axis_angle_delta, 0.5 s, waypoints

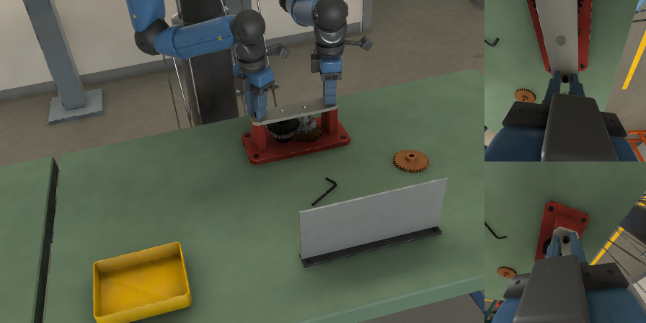R 350 -85 120, 0 0 -100, -98 -22 0, 21. L 406 98 119, 0 0 -100, -83 55 0, 21. Base. Camera 1275 -585 807, -70 34 -63, 50 86 -10

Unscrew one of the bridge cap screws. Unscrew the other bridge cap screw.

right position: 0.0 0.0 0.0; rotation: 0.00 0.00 -1.00 15.8; gripper: 0.7
left position: -0.1 0.1 0.1; rotation: 0.00 0.00 -1.00 15.8; gripper: 0.6
base: 0.0 0.0 0.0
